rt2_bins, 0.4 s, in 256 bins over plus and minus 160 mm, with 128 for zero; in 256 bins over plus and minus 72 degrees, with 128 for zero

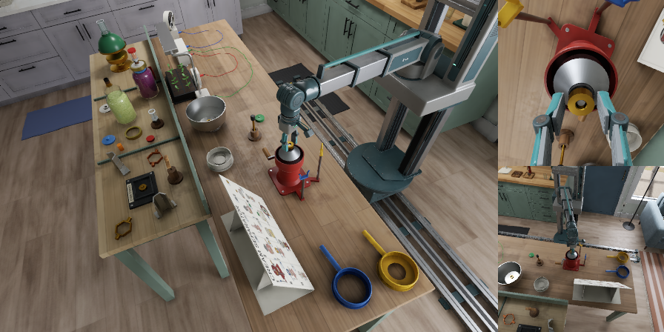R 801 206 225, 0 0 -100, 93 36 0, 40. Camera 1167 917 1071, -16 -62 -77, -93 36 -9

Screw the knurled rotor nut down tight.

0 128 128 128 128 128 213 148
